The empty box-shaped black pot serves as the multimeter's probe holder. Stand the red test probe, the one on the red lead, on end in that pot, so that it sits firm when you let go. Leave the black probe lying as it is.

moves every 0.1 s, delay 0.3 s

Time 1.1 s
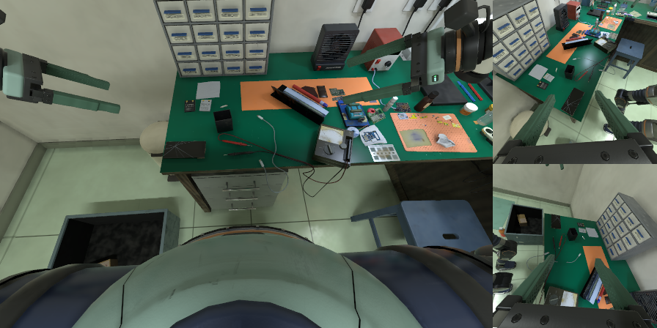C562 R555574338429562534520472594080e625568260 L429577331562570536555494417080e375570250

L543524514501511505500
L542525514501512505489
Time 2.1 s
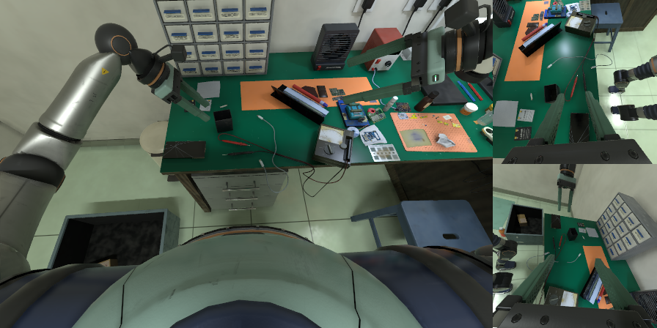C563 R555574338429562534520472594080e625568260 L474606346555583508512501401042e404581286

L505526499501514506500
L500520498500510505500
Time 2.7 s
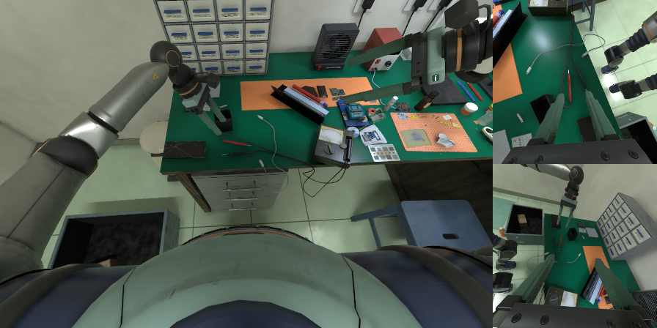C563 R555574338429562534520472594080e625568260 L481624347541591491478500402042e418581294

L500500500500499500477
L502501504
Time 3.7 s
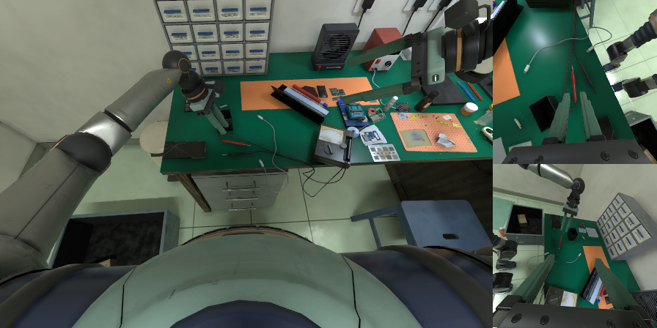C563 R555574338429562534520472594080e625568260 L483632352541591490477500403019e424581296

L501524500
L500521500
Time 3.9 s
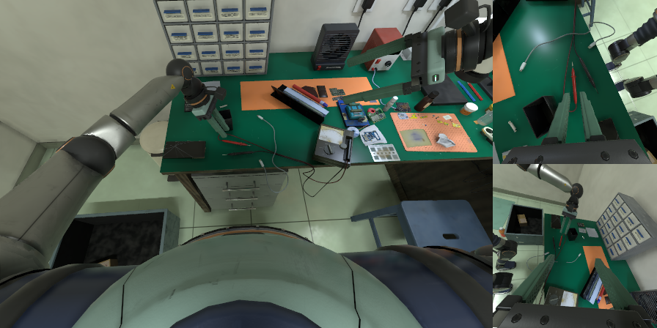C563 R555574338429562534520472594080e625568260 L484638352541591490477500403019e425583295

L500515500
L500510500
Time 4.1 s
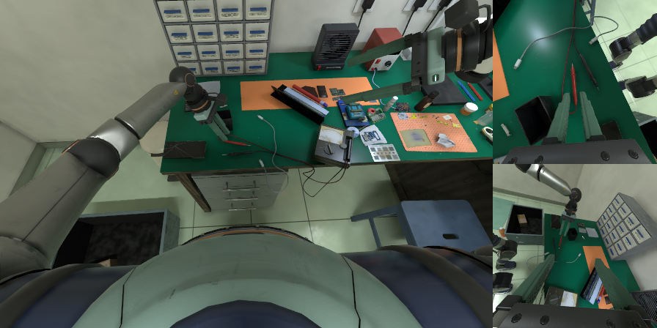C563 R555574338429562534520472594080e625568260 L484644352541591490477500403019e427584295

L500507500
hold
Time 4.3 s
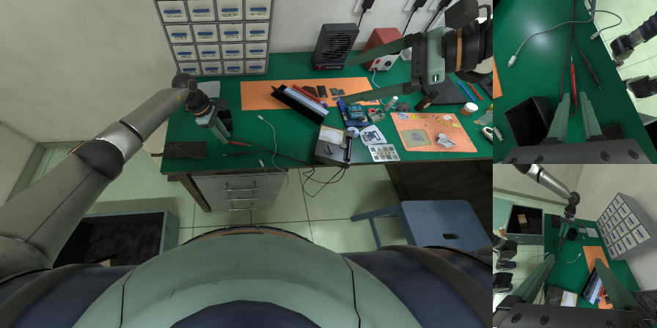C563 R555574338429562534520472594080e625568260 L484648352541591490477500403019e428585294

L500501500
L500500500500500500481
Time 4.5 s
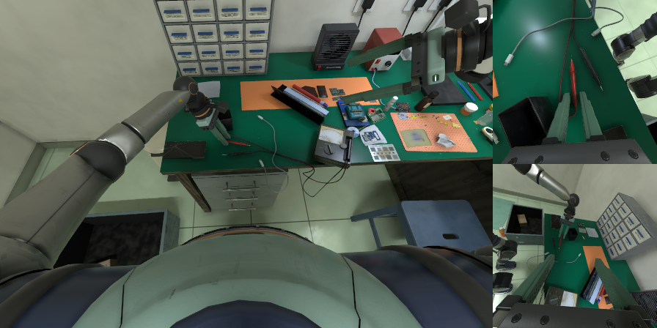C563 R555574338429562534520472594080e625568260 L484650352541591490477500403019e429586294

hold
hold
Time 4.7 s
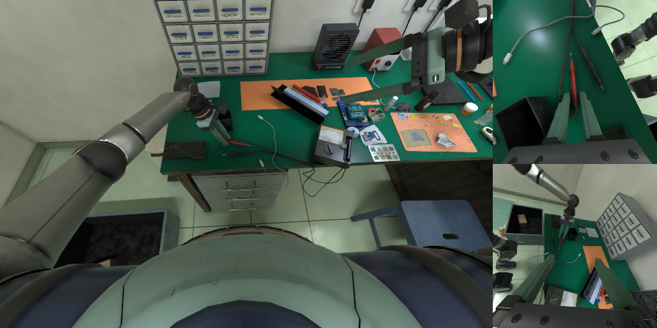C563 R555574338429562534520472594080e625568260 L484651352541591490477500403019e429586294

hold
hold
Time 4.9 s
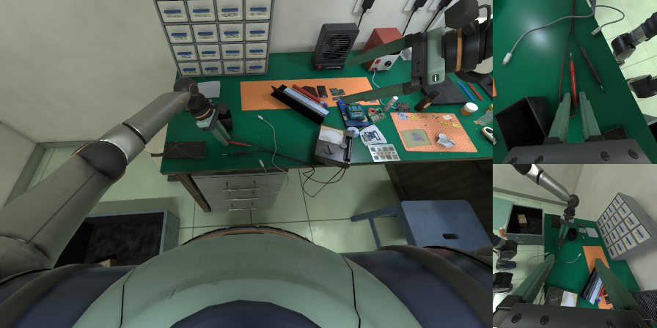C562 R555574338429562534520472594080e625568260 L484651352541591490477500403012e429586294

hold
L500491501e499500499
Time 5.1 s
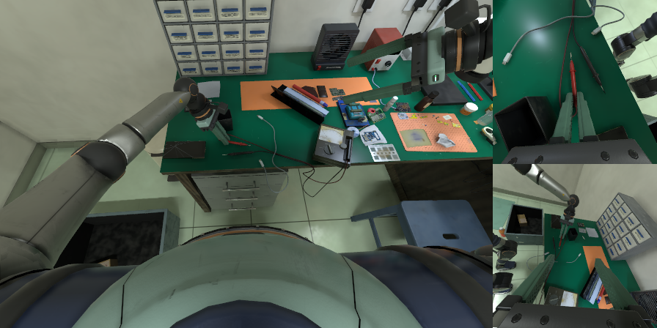C563 R555574338429562534520472594080e625568260 L484651352541591490477500403008e429586294

L499481502501501500500e497498501
L498473506504506504500
L498469512507511507500
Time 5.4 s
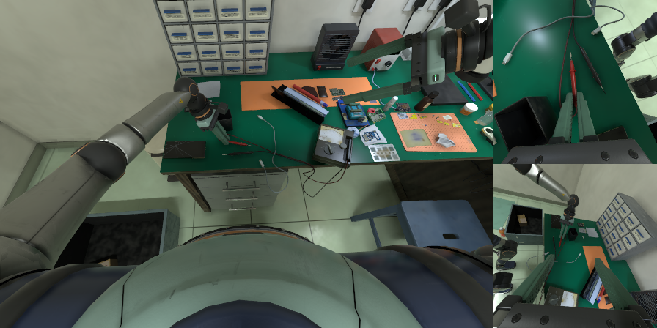C563 R555574338429562534520472594080e625568260 L484651352541591490477500403008e429586294

L498469515509513509500
L498471516510514509500
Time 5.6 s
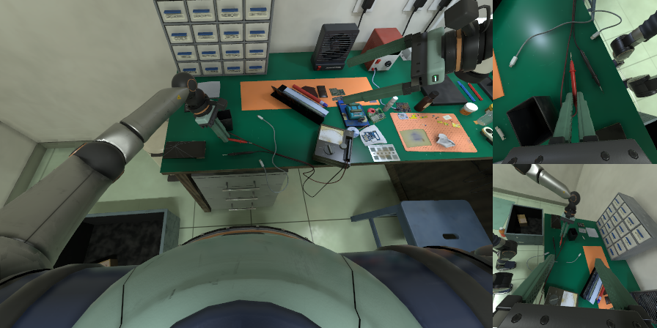C563 R555574338429562534520472594080e625568260 L484647352541591491476500403008e428586294

L497474516510514509500
L498475517510514509500
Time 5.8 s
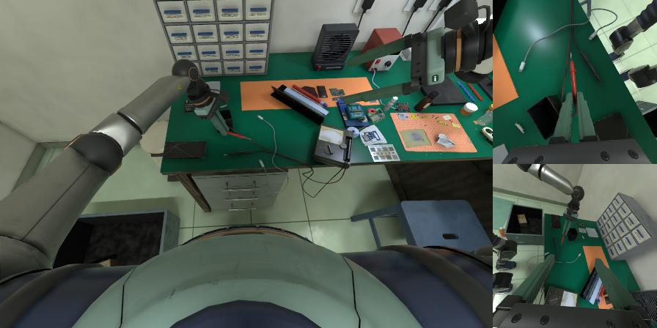C562 R555574338429562534520472594080e625568260 L483640355535593493469504405008e429582296

L497477517509514510500
L497479516509514510500
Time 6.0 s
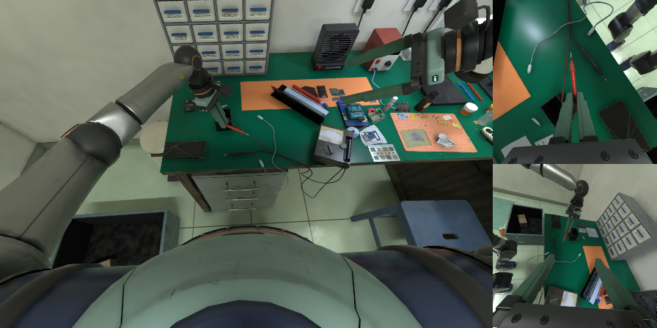C563 R555574338429562534520472594080e625568260 L483633359527596498456510411008e429578299

L497481517510514509500
L496483517510514509500
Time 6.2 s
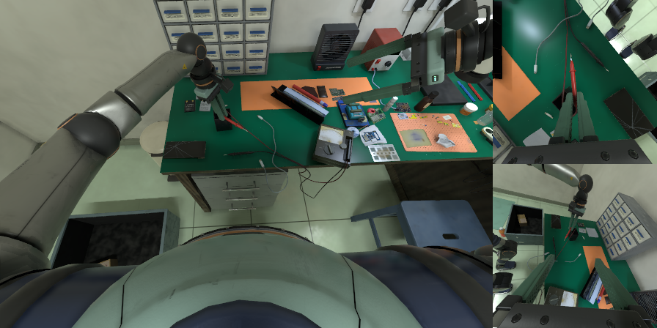C563 R555574338429562534520472594080e625568260 L482627363520598502446513417008e431574301

L496485516510514509500
L497487516510514509500
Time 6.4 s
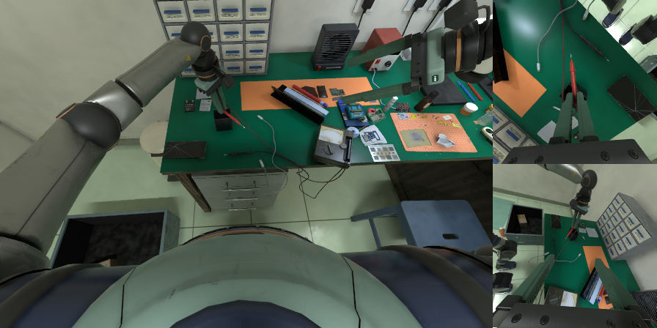C563 R555574338429562534520472594080e625568260 L481623366513599507437514424008e433570303

L497488515511514509500
L497490515510514509500
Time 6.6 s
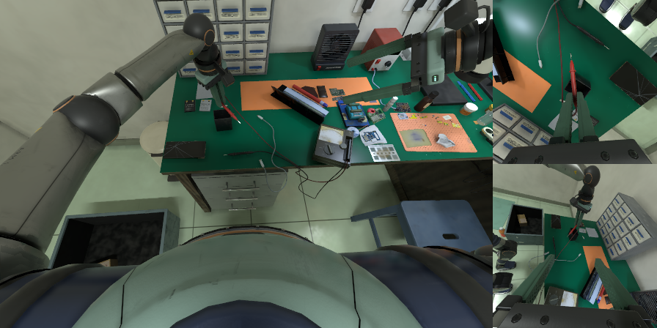C562 R555574338429562534520472594080e625568260 L481619370507599514428515432008e434567304

L496492514510514509500
L497494513510514509500
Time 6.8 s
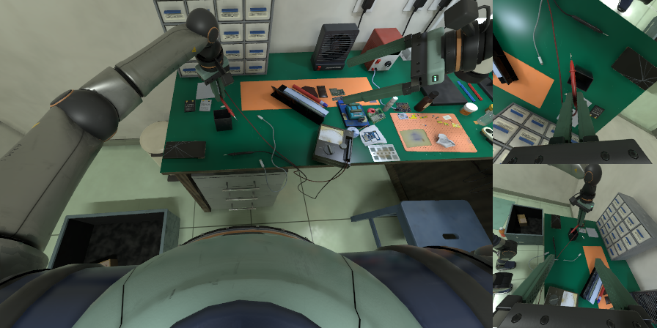C563 R555574338429562534520472594080e625568260 L480617373502598521420514441008e435564305

L497496512510514509500
L497497511510513509500
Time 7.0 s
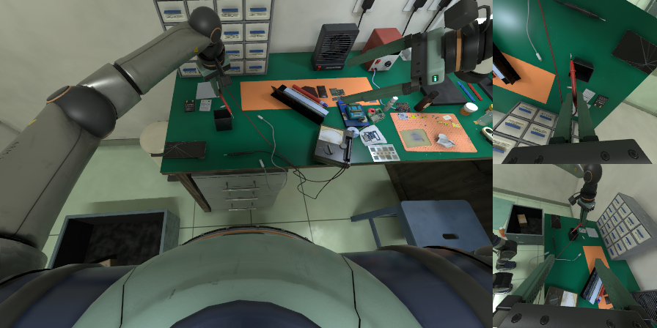C562 R555574338429562534520472594080e625568260 L479615377498596528414513451008e434563305

L498499508508511507500
L499500506506509506500
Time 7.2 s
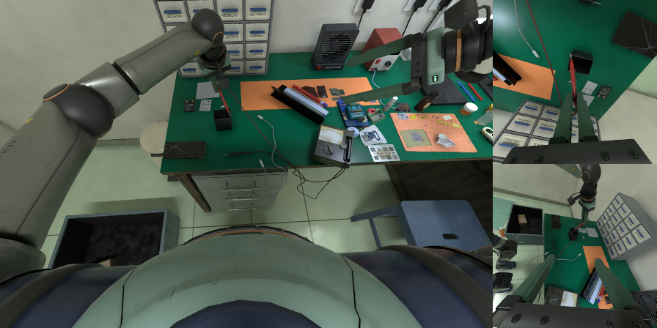C563 R555574338429562534520472594080e625568260 L479614378496594534409511459008e434562305

hold
L500500501501501501500
